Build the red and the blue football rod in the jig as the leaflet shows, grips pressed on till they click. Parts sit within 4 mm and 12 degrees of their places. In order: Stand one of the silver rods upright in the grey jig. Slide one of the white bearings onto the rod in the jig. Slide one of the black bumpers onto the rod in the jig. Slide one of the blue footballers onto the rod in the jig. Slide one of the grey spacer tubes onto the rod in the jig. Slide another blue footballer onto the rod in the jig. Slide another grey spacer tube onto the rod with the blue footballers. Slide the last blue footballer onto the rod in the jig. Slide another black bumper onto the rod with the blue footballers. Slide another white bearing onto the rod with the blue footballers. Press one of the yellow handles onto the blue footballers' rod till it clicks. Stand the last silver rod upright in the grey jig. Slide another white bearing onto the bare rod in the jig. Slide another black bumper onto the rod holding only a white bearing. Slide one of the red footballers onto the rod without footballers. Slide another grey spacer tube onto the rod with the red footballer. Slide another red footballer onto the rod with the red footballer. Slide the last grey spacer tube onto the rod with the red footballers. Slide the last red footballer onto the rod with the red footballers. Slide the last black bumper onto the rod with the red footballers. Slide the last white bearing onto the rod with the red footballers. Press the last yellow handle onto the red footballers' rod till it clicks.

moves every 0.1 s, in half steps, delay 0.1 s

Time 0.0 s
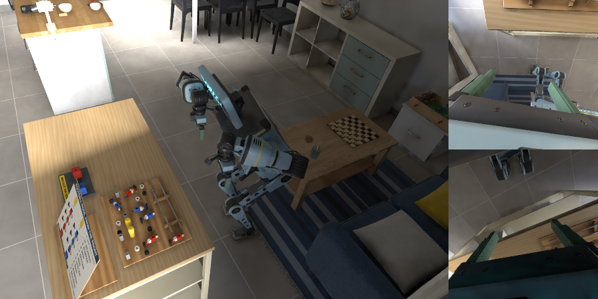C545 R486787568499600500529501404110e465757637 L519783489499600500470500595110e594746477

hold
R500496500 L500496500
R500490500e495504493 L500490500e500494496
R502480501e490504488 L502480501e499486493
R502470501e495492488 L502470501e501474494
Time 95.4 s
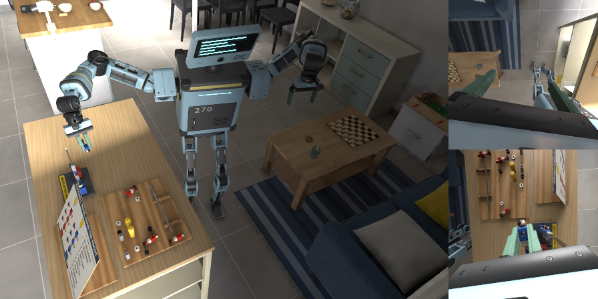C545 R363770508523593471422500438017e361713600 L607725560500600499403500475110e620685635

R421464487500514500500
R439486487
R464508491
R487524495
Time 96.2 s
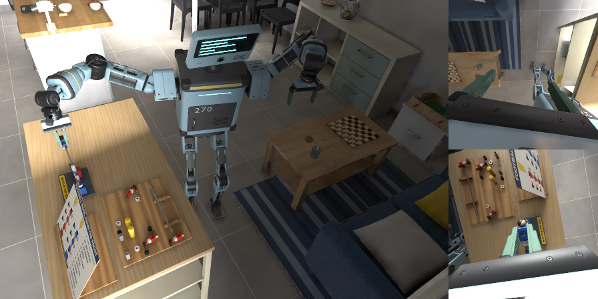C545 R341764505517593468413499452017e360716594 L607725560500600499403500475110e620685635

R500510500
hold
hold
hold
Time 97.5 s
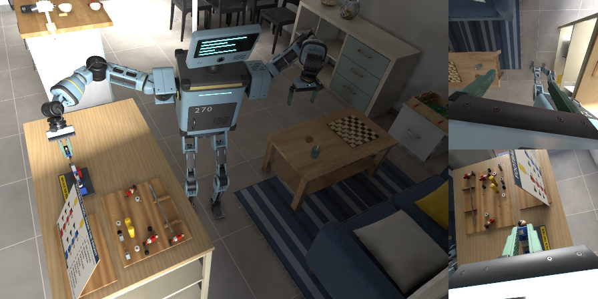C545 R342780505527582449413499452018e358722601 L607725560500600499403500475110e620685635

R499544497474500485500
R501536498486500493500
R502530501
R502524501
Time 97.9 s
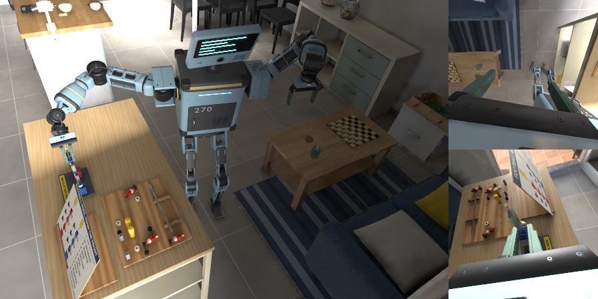C545 R342790505534569437412499452018e357732606 L607725560500600499403500475110e620686635

R500514500
R498504499500500500511
hold
hold
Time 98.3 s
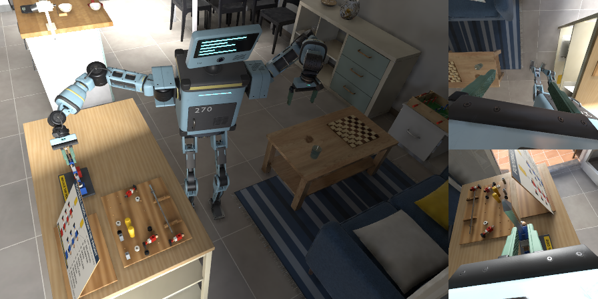C545 R342792505534569437412499452019e357733605 L607725560500600499403500475110e620685635

hold
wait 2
R492490516e501504516
R483478534
R473468549
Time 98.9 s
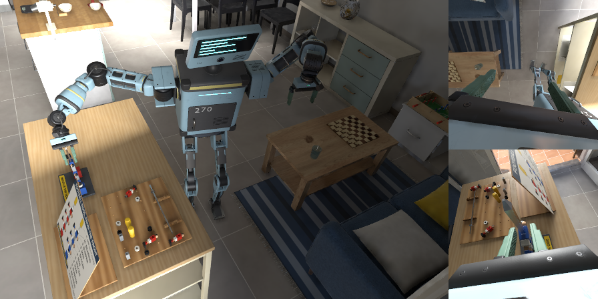C545 R341792506534569437412499452029e357733606 L607725560500600499403500475110e620685635

R473464553
R484464550
R505468538500500500503
R540480518
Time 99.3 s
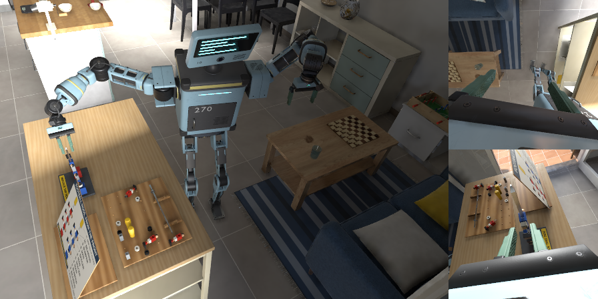C545 R336784517534569437412499452029e358731615 L607725560500600499403500475110e620685635

R572492496
R594506474
R603518456
R603528443
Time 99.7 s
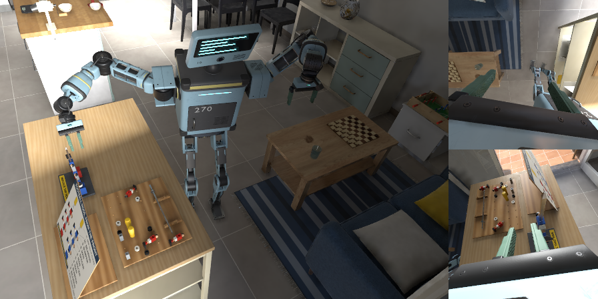C545 R350782517534569437412499452032e361726620 L607725560500600499403500475110e620685635

R596536434
R589540426
R583546421
R575552419
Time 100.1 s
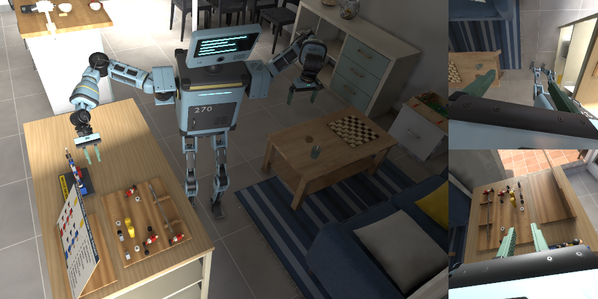C545 R369788505534570437412499452032e359723608 L607725560500600499403500475110e620685635

R569556416
R562558413
R554562411
R546564409
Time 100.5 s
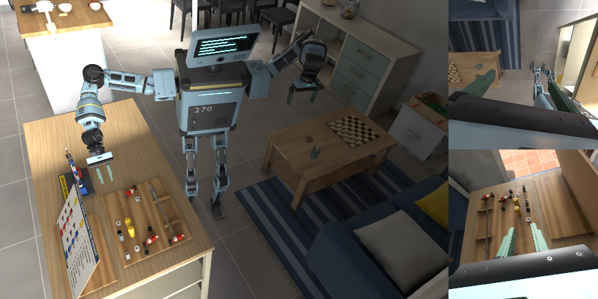C545 R386800486534570437413499451032e358727585 L607725560500600499403500475110e620685635

R540566408
R534570407
R528572409e535618430
R522570417e544598435
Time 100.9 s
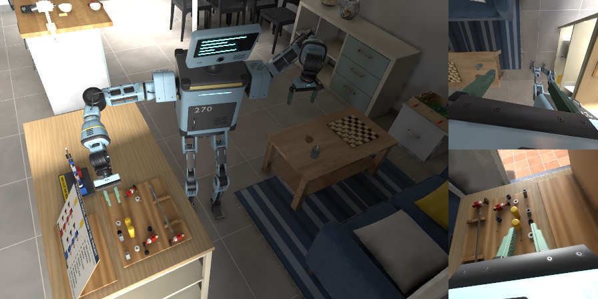C545 R398817464535570437413499451032e361750567 L607725560500600499403500475110e620685635

R517566428e548580441
R507554452
R500538473
R497516487
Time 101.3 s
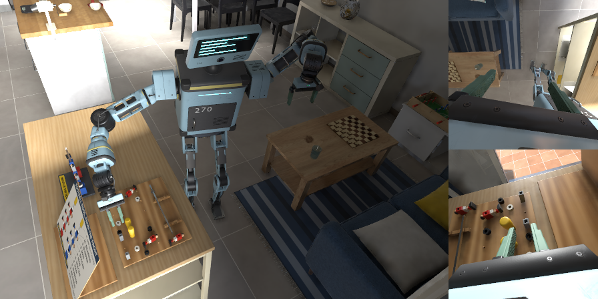C545 R402830449535569437413499451032e370768555 L607725560500600499403500475110e620685635

hold
hold
hold
hold
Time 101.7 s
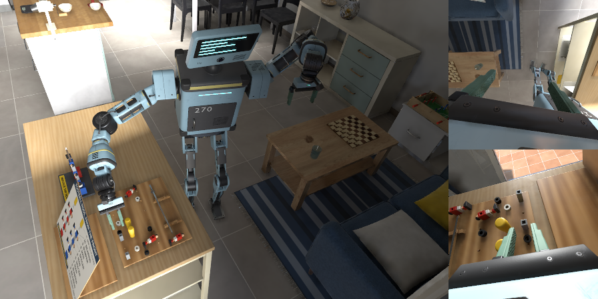C545 R402833447534570437413498451032e372770553 L607725560500600499403500475110e620685635

R497518501
R497538501
R500550500
R500550500
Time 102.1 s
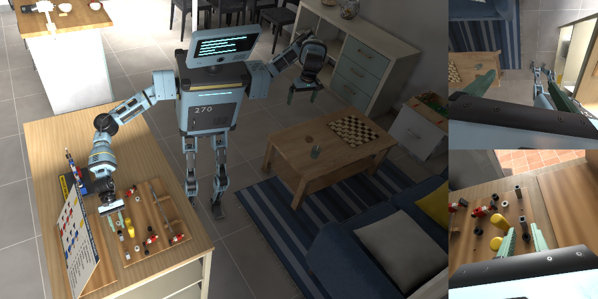C545 R402837447534570437413498451032e373772553 L607725560500600499403500475110e620685635

R500544500
R500530500
R500514500
R500504500
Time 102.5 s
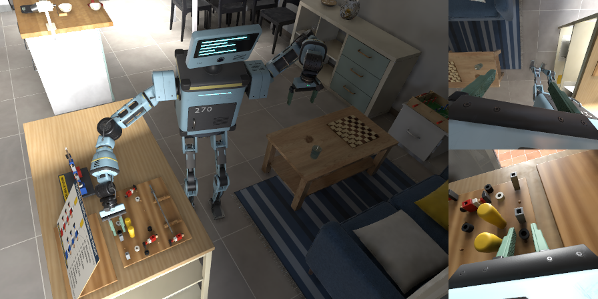C545 R402847447534570437413498451032e377778552 L607725560500600499403500475110e620685635

hold
R500500500500500500468
hold
hold
hold
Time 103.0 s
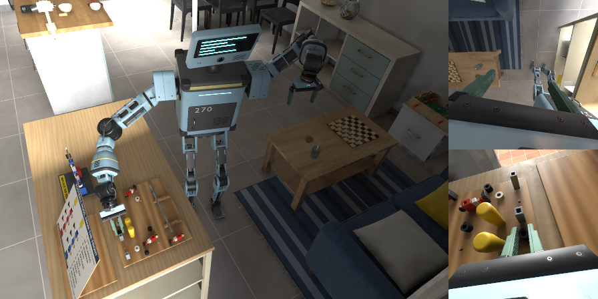C545 R402847447534570437413498451019e377778552 L607725560500600499403500475110e620685635

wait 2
R499480502
R499456506
R496432521
R494416538
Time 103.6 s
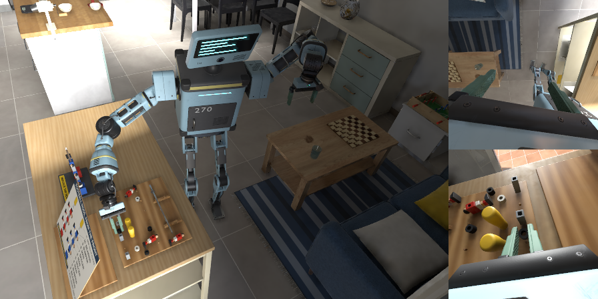C545 R401842447534569436413498451019e374775553 L607725560500600499403500475110e620685635

R489404553
R487402565
R482404571
R475406571
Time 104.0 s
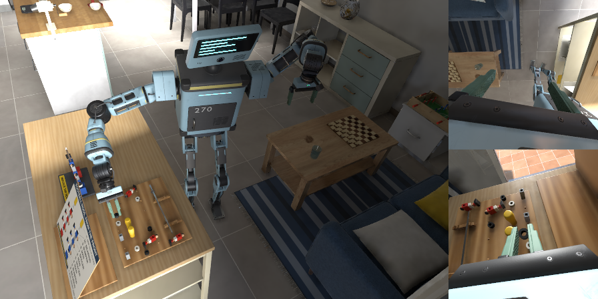C545 R399822458533570436412498452019e363757563 L607725560500600499403500475110e620685635

R470408572
R466410572
R458412570e495416580
R449414569
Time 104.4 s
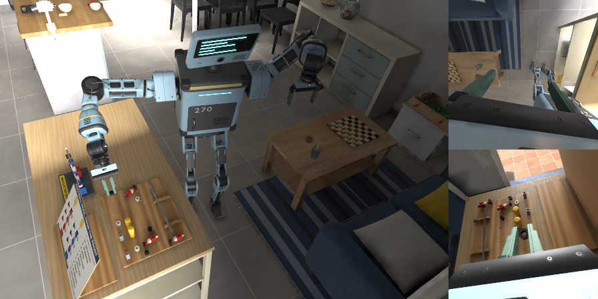C545 R393804472533570436412498452019e358732577 L607725560500600499403500475110e620685635

R441416567
R436418564
R430422559
R422424552
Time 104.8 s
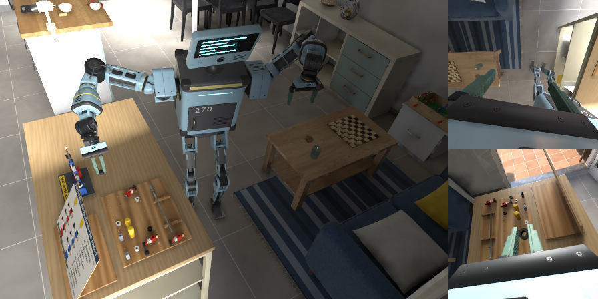C545 R380783489534569436412499452019e359721597 L607725560500600499403500475110e620686635

R416426547
R411430542
R407438533
R406446526
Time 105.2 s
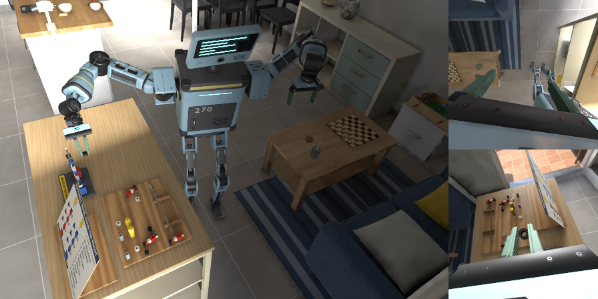C545 R364769499534569436412499452019e360720609 L607725560500600499403500475110e620686635

R419466517
R437486509
R461508502
R484524501
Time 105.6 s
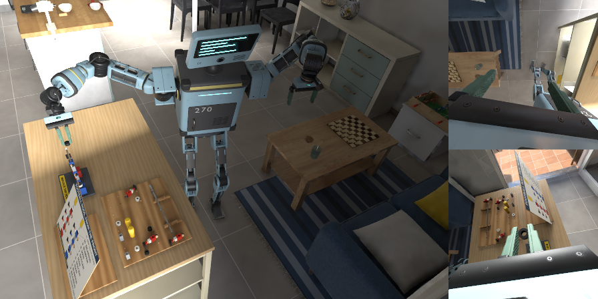C545 R344759505534569437412499452019e359722608 L607725560500600499403500475110e620686635

R496526500
R500522500
R500520500
R500516500
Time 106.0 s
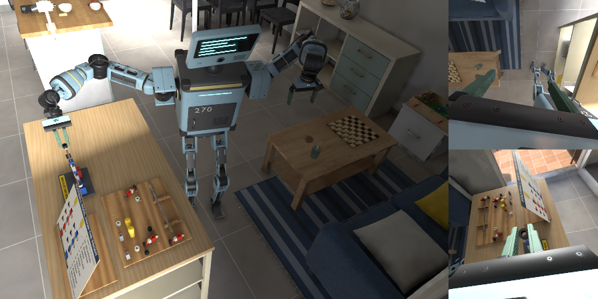C545 R342764505534569437412499452019e359723607 L607725560500600499403500475110e620686635

R500510500
hold
hold
hold
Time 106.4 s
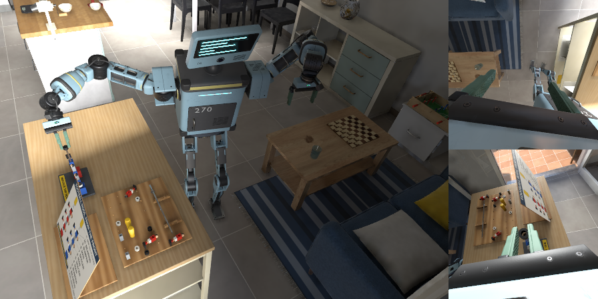C545 R342766505534569437412499452019e359724607 L607725560500600499403500475110e620686635

hold
R500516500
R500534500
R501552498
R500566500
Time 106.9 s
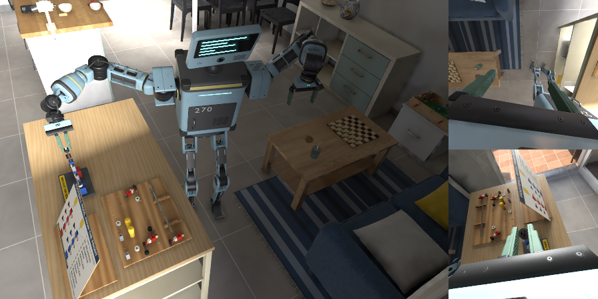C545 R342770505534569437412499452019e358725607 L607725560500600499403500475110e620686635

R500564500
R500552500
R500538500
R500526500
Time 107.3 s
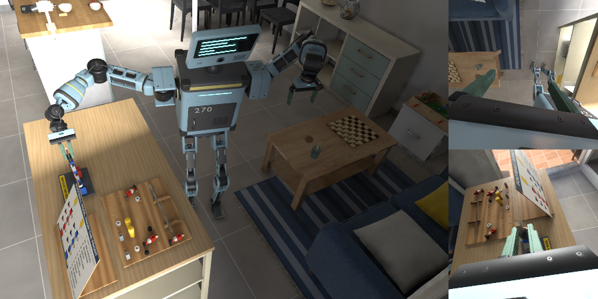C545 R342784505534569437412499452019e357729606 L607725560500600499403500475110e620686635

R500512500
R500504500500500500513
hold
hold
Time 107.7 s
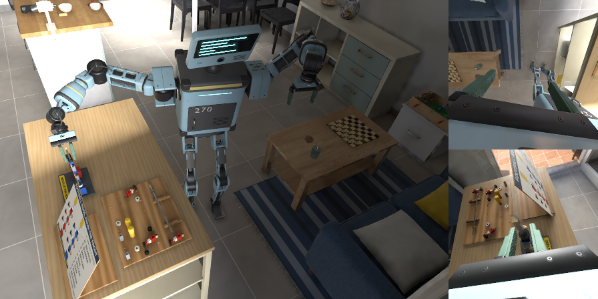C545 R342787505534569437412499452032e357730606 L607725560500600499403500475110e620686635

hold
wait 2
R492490516
R484478532
R491476545
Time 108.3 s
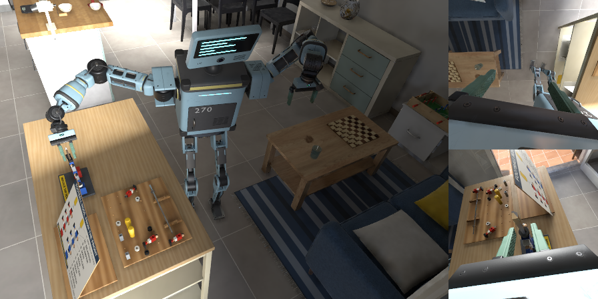C545 R341786506534569437412499452032e357730607 L607725560500600499403500475110e620686635

R510482552500498500500e512492551
R546494555500496500500
R580506554500494500500
R602516543500494500500
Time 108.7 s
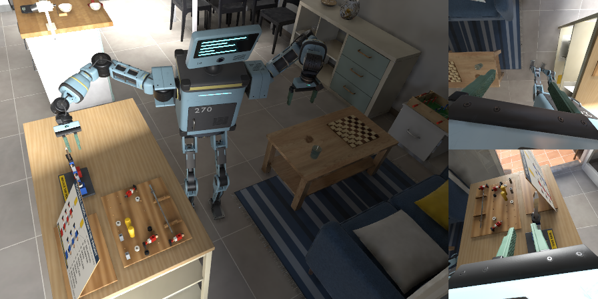C545 R347783518535569437413499450032e360727618 L607725560500600499403500475110e620686635

R614526527500492500500
R619534509500490500500
R615540489501490498500
R608546469501490498500
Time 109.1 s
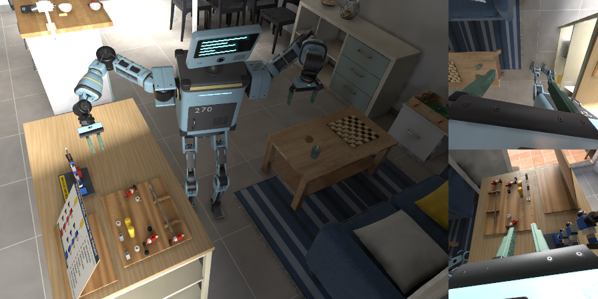C545 R372789523539569439416498445032e364723626 L607725560500600499403500475110e620686635

R600552450500490500500
R583554430500490500500
R567556417501490498500
R552558407500492500500
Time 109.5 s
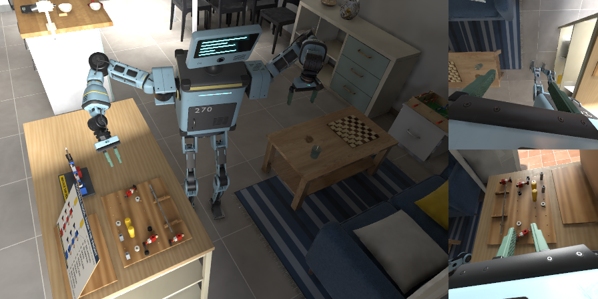C545 R391799513543569442420499440032e359722610 L607725560500600499403500475110e620686635

R537560400500492500500
R523560397500492500500
R511558394498492499500
R502560394498494499500
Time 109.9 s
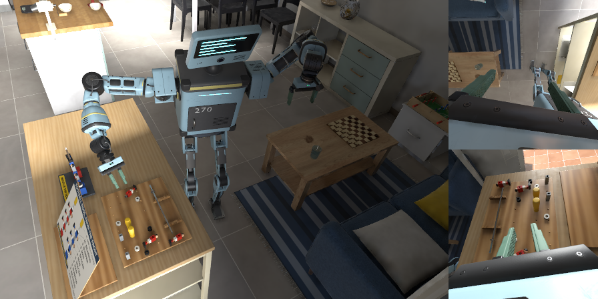C545 R399812491547569446425499434032e357734584 L607725560500600499403500475110e620686635

R494562396499496502500
R490560405499496502500
R487556419
R488544444
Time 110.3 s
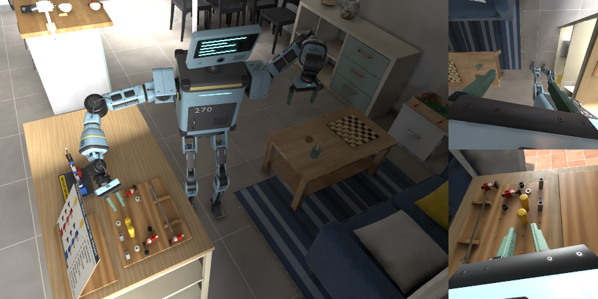C545 R399827466550569448428499430032e362752564 L607725560500600499403500475110e620686635

R489532468
R491516487
hold
hold
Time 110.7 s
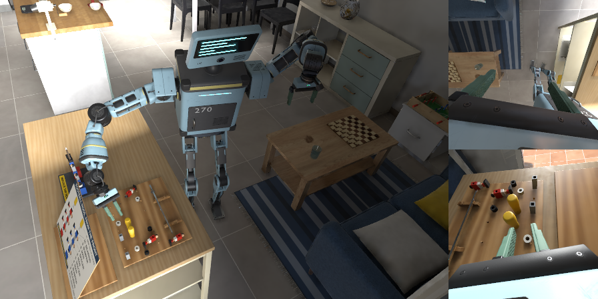C545 R398833460550569448428499430032e367759557 L607725560500600499403500475110e620686635

R500500500
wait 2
R500518500
R500538500
R500550500e514522485
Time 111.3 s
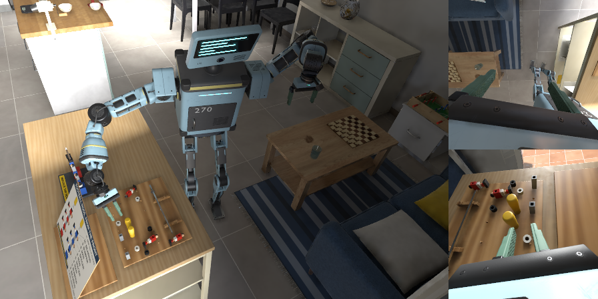C545 R398834460550569447428499431032e367760556 L607725560500600499403500475110e620686635

R500550500
R500540500
R499532502
R498514499
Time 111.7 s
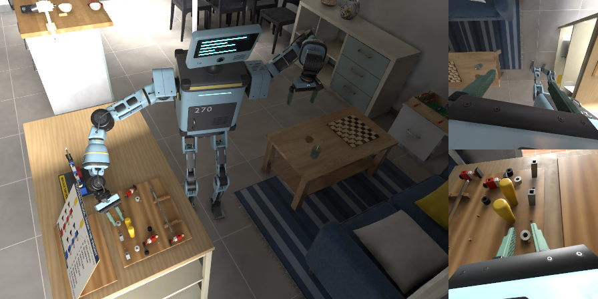C545 R398844460550569447428499430032e370766553 L607725560500600499403500475110e620685635

R500504500
hold
R499500502502500501468
hold
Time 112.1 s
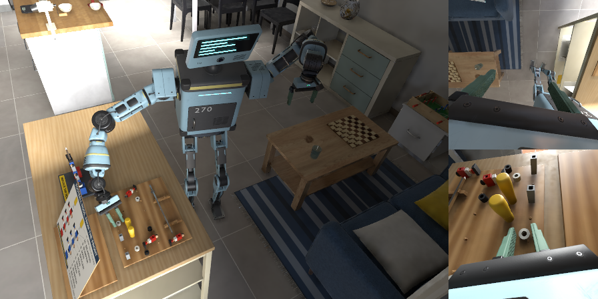C545 R398847460550569447428499430032e371767553 L607725560500600499403500475110e620685635

R500500500
hold
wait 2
R502480501
R499454506
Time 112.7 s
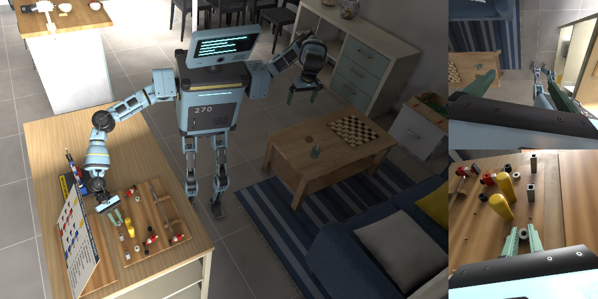C545 R398847460549569448428499430020e371767553 L607725560500600499403500475110e620685635

R495428520500504500500
R493410537500506500500
R489398553500506500500
R484396562500506500500
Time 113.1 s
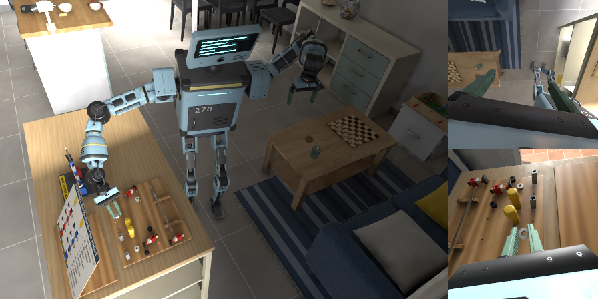C545 R397832465548569446426499433020e364756560 L607725560500600499403500475110e620685635

R478398565501506498500
R471398566501508498500
R464400567500510500500
R458404566500510500500
